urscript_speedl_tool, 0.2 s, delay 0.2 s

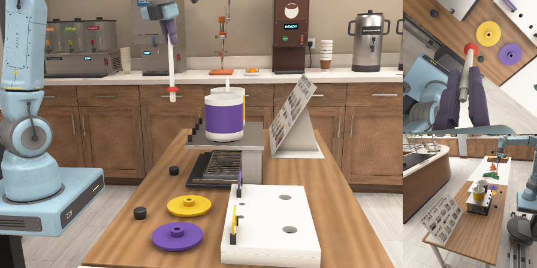R -76 26 1031, 18 97 18, 70 0 -72, 10. Base. Camera 477, -1 26 96, 100 3 0

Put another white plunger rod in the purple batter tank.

speedl(in_tool([0.233, 0.018, 0.062, 0.05, 0.00, -0.15]), a=5)
rq_move(255)
set_base([0.000, 0.000, 0.00])
